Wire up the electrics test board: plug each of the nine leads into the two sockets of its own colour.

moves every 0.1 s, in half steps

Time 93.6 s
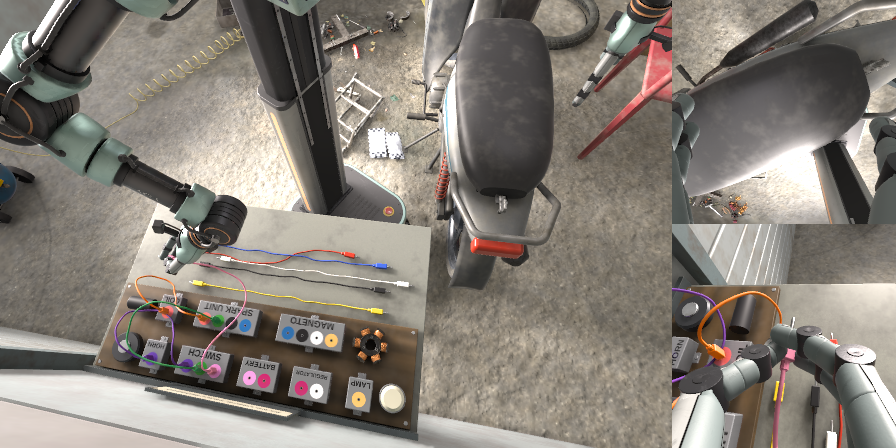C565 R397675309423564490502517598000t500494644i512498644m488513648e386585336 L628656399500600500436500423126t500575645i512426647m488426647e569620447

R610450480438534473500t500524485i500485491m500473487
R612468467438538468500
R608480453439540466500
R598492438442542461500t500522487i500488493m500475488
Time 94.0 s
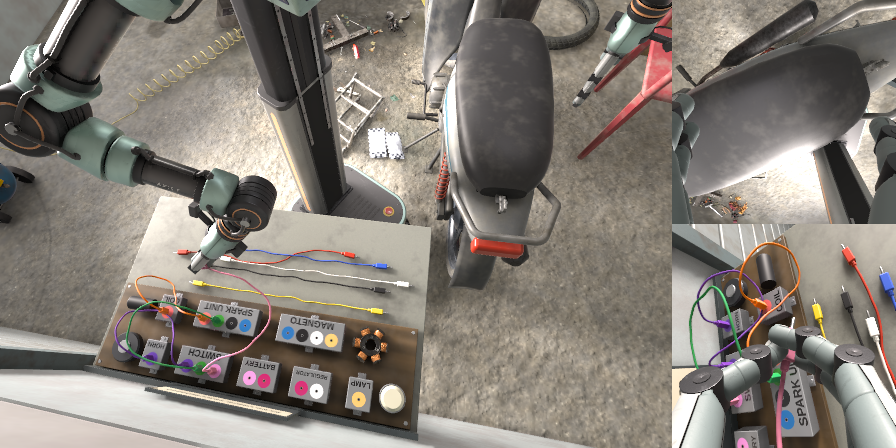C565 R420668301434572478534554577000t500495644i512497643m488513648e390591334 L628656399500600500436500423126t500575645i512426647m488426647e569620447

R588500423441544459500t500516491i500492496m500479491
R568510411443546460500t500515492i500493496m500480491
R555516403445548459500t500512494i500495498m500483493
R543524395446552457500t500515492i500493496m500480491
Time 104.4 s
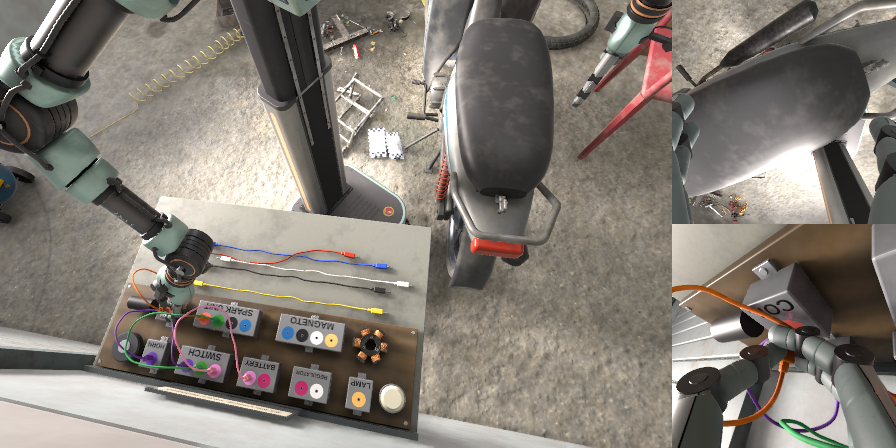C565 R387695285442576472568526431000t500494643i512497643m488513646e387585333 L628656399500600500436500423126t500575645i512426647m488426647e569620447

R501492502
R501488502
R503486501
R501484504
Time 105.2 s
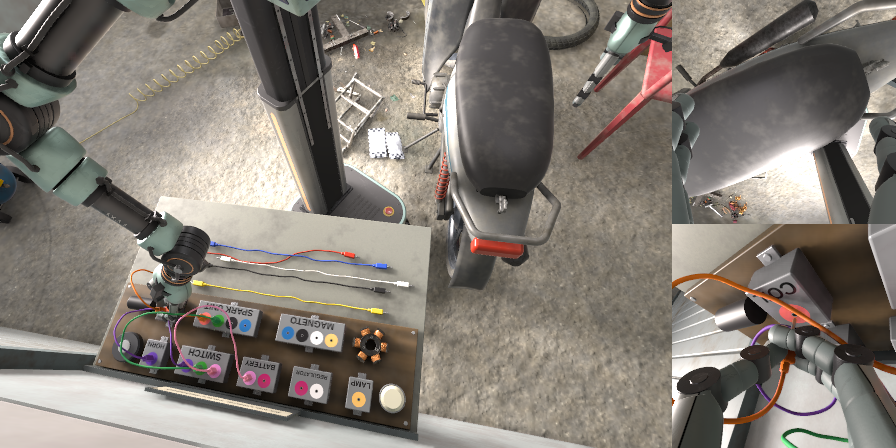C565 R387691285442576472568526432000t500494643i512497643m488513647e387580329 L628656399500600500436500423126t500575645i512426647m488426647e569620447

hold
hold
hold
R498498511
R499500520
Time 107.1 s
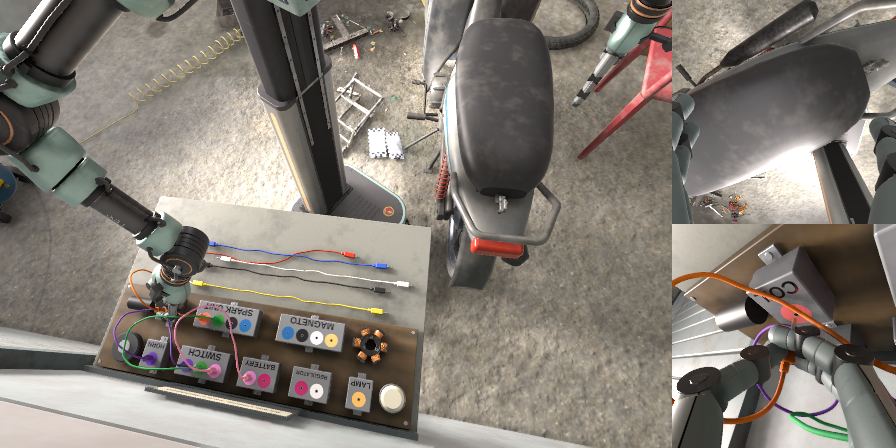C565 R386691285442576472568526432000t500494643i512497643m488513647e387580329 L628656399500600500436500423126t500575645i512426647m488426647e569620447

R500500504497500499500
R500502504496500500500
R500504504
R500506504
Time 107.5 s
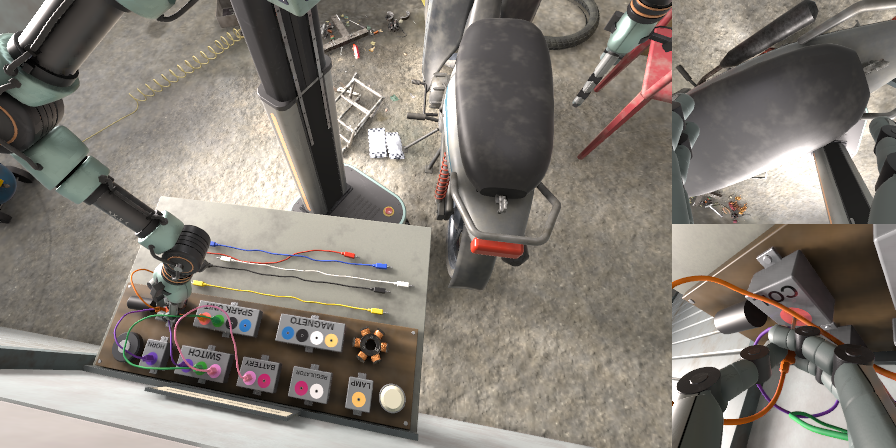C565 R387692285442576470568525431000t500494643i512497643m488513647e386581331 L628656399500600500436500423126t500575645i512426647m488426647e569620447

R499506503
R501508502
R499508503
R499506503
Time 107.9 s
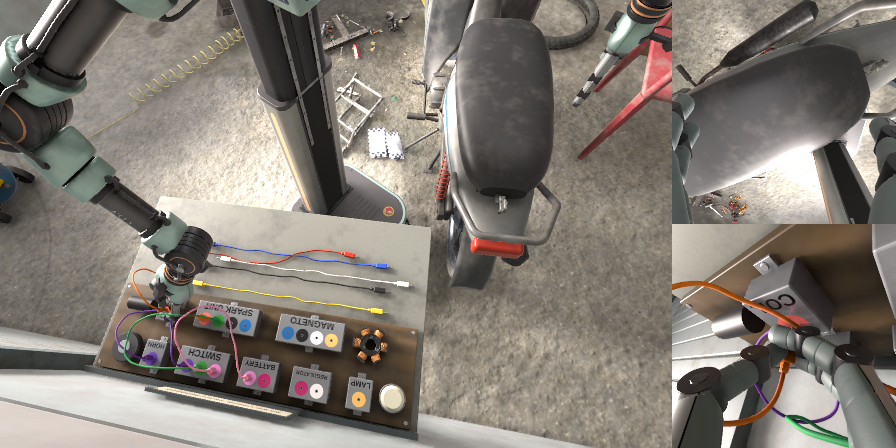C565 R387694285442576470568525431000t500494643i512497643m488513647e387584333 L628656399500600500436500423126t500575645i512426647m488426647e569620447

R499504503
hold
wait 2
Rt500519488i500489493m500479490
Rt500506496i500503499m500490495
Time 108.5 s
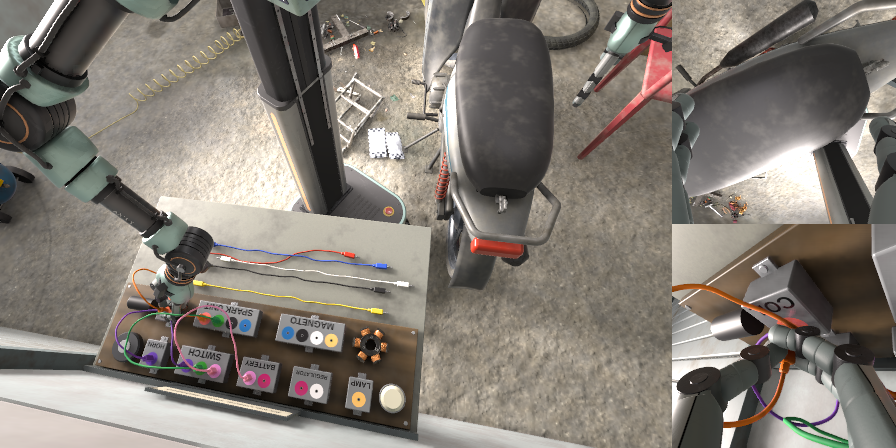C565 R387694285442576470568525431000t500494643i512497643m488513647e387585333 L628656399500600500436500423126t500575645i512426647m488426647e569620447

Rt500490501i500517502m500503499
Rt500484503i500521503m500508500
Rt500483503i500519503m500509500
Rt500489502i500512502m500507501
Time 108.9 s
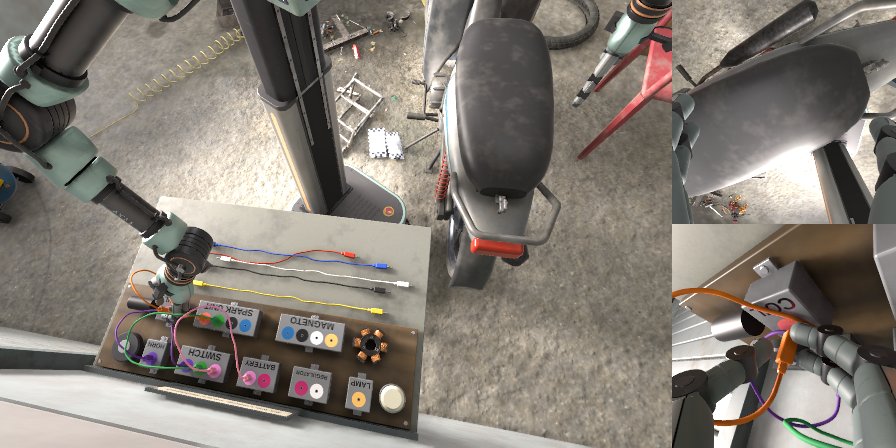C565 R387695285442576470568525431019t500481645i512515646m488519646e387585333 L628656398500600500436500423126t500575645i512426647m488426647e569620447

Rt500497500m500502500
Ri500505501
Ri500505501
Rt500501500i500506501
R500498500
hold
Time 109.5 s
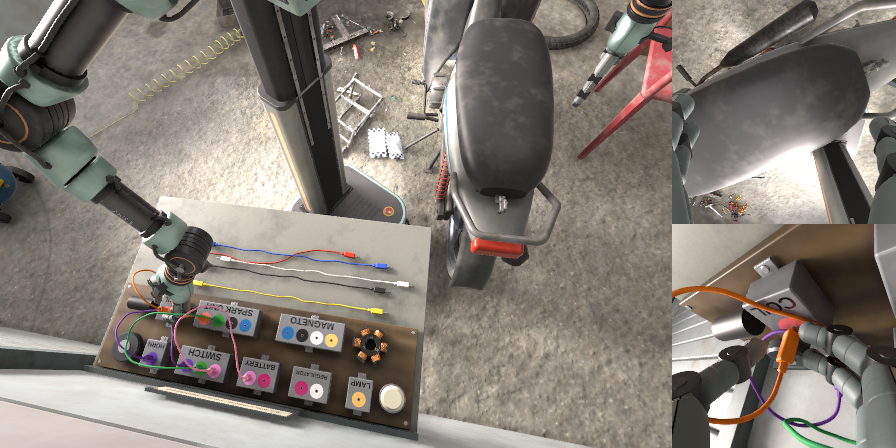C565 R387694285442576470568525431026t500478645i512519646m488521646e387584333 L628656399500600500436500423126t500575645i512426647m488426647e569620447

R498496501i500506502
hold
hold
hold
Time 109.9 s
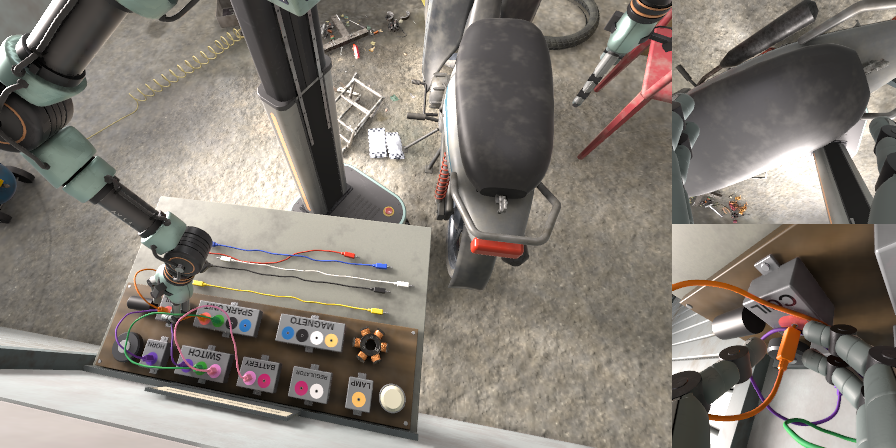C565 R386694285442576470568525431027t500478645i512522647m488521646e387584333 L628656399500600500436500423126t500575645i512426647m488426647e569620447

R498500494i500503501
R495500487i500502501
R492500484
R490500485
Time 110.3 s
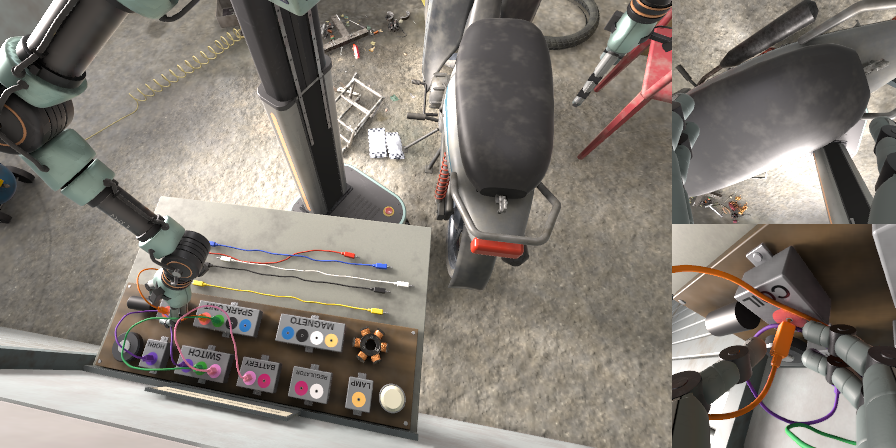C565 R386694283442576470568525431027t500478645i512522647m488521646e387584332 L628656399500600500436500423126t500575645i512426647m488426647e569620447

R493500488i500502501
R494500491
R494496496i500502501
R496494501
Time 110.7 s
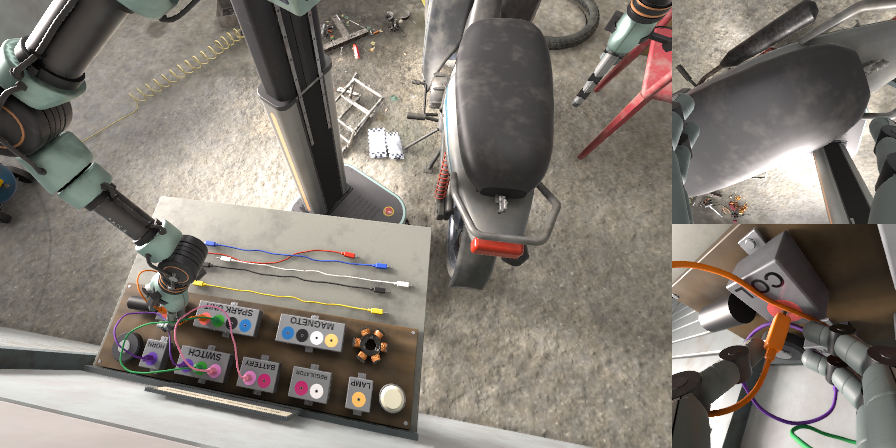C565 R385694281442576470568525431027t500478645i512522647m488521646e388583330 L628656399500600500436500423126t500575645i512426647m488426647e569620447

R503494512
R507494519
R509498522i500499499
R509502522i500498499
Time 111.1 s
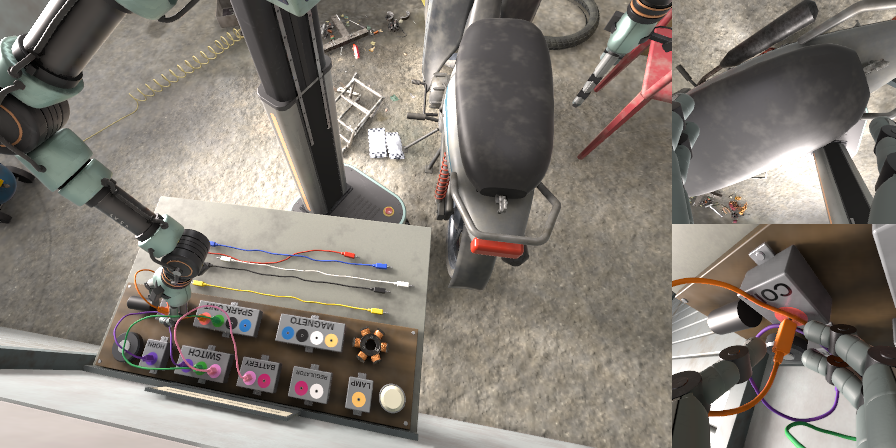C565 R386693284442576470568525431027t500478645i512523648m488521646e387583331 L628656398500600500436500423126t500575645i512426647m488426647e569620447

R506504515
R504500505
R501498502
hold
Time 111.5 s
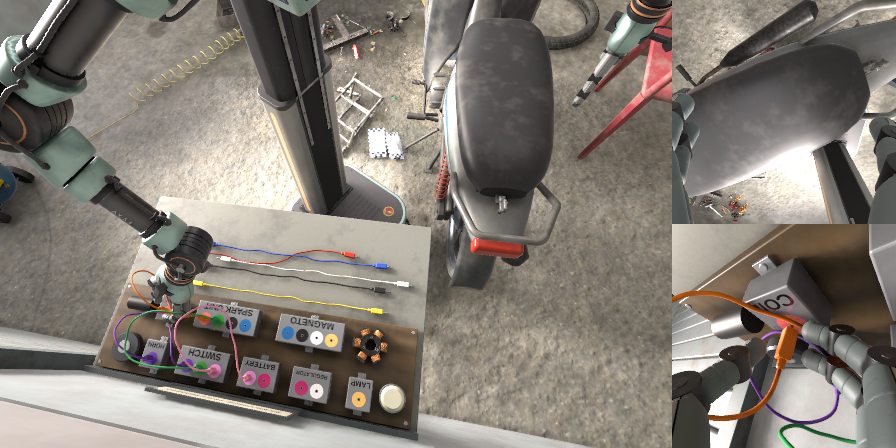C565 R387694285442576470568525431026t500478645i512521647m488521646e387584333 L628656399500600500436500423126t500575645i512426647m488426647e569620447

hold
hold
Rt500504500i500495500m500496500
R499500503
Rt500504500i500495500m500496500
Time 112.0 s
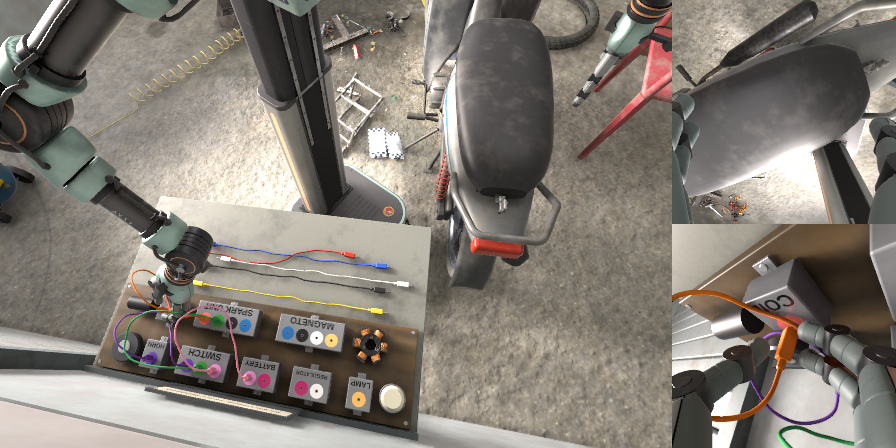C565 R387694285442576470568525431021t500481645i512518647m488519646e387584333 L628656399500600500436500423126t500575645i512426647m488426647e569620447

R499500503t500504500i500494499m500496500
Rt500504500i500494499m500496500
Rt500504500i500495500m500496500
Rt500504500i500496500m500496500
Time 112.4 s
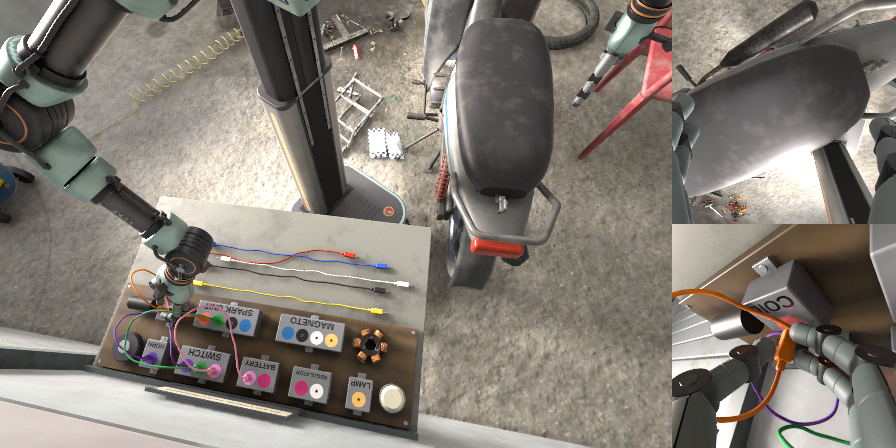C565 R387694285442576470568525431011t500485645i512512646m488514646e387584333 L628656398500600500436500423126t500575645i512426647m488426647e569620447

Rt500504500i500496500m500496500
Rt500504500i500495500m500496500
Rt500504500i500495500m500498500
Rt500499500i500495500m500501500
Ri500495500
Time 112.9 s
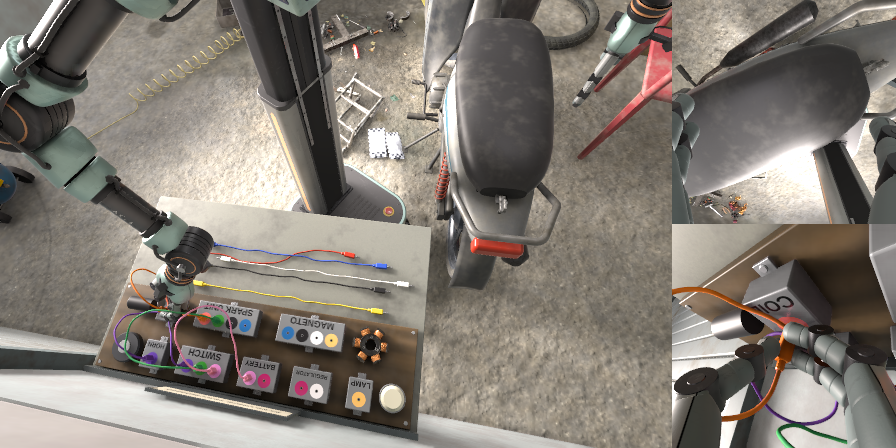C565 R387694285442576470568525431004t500489646i512508647m488512647e387584333 L628656399500600500436500423126t500575645i512426647m488426647e569620447

R497500503i500495500
R497506503i500494500
R495508504t500506498i500496498m500495499
R495510504t500517492i500489493m500487494
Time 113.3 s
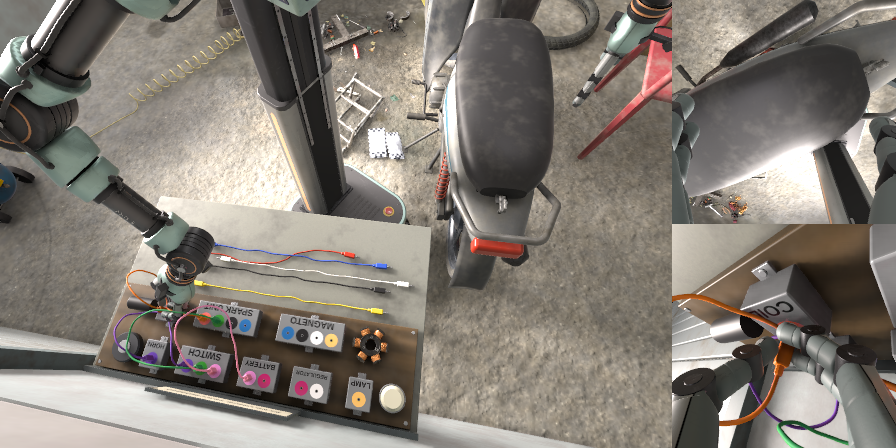C565 R387695286442576470568525431003t500488645i512502647m488513647e387586334 L628656399500600500436500423126t500575645i512426647m488426647e569620447

R495510504t500526485i500482488m500479490
R495510504t500526484i500481488m500478489
R496510501t500524486i500484491
Ri500486492
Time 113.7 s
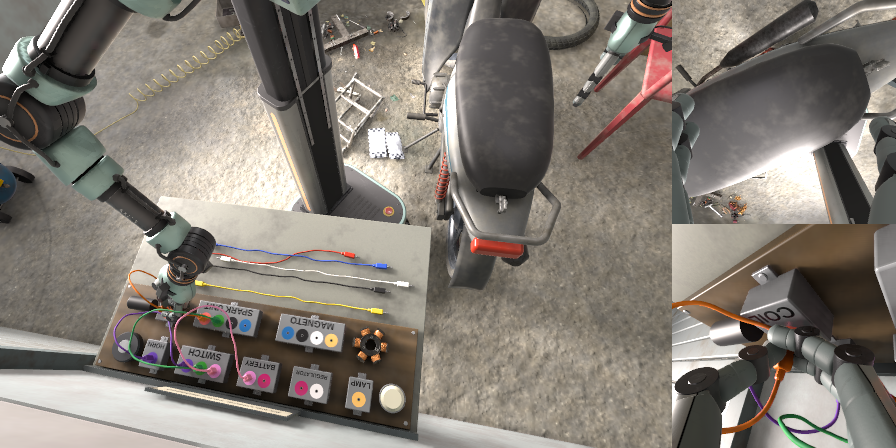C565 R387696286442576470568525431000t500493643i512497643m488512646e388587336 L628656399500600500436500423126t500575645i512426647m488426647e569620447

hold
R495506504
hold
R497502503t500520489i500489494m500479491
